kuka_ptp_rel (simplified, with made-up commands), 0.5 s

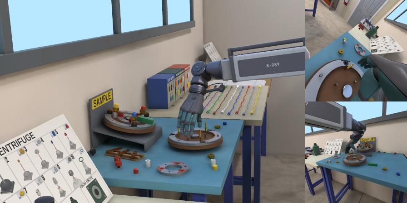R joints 19 81 23 36 -86 -107, 534 -58 921, 7 -3 -100, 14 99 -2, 93, tips 15 -15 119, 21 110 115, 4 112 118, -12 113 115, -29 109 93. Torso joints 701. Base. Camera 249 1480 1369, 27 -94 -21, -96 -27 -4

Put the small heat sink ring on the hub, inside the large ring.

PTP_REL {A1 -13.25, A2 1.05, A3 9.1, A4 0.37, A5 -0.31, A6 2.50}
SET_thumb({thumb_x 0.0, thumb_y -3.5, thumb_z -1.1})
SET_index({index_x -0.1, index_y 1.7, index_z -0.6})
SET_middle({middle_x 0.0, middle_y 1.0, middle_z 0.1})
